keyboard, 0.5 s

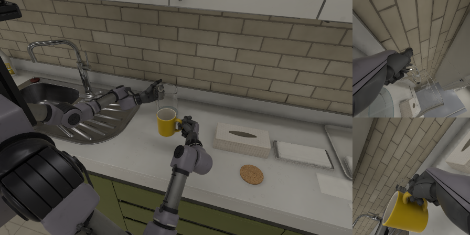R 18 546 635, -74 -1 67, 67 12 74, 0, tips 33 82 80, 20 28 89, 5 26 82, -12 41 58, -27 36 55. L -51 581 905, 83 -31 -47, -49 2 -87, 0, tips 54 -100 78, 22 -50 74, 5 -49 63, -12 -47 59, -28 -44 59. Base. Camera 749, 2 64 77, 100 -3 0

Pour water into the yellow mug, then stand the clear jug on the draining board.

L> d1 r20 w1 j1 middle 0 1 1
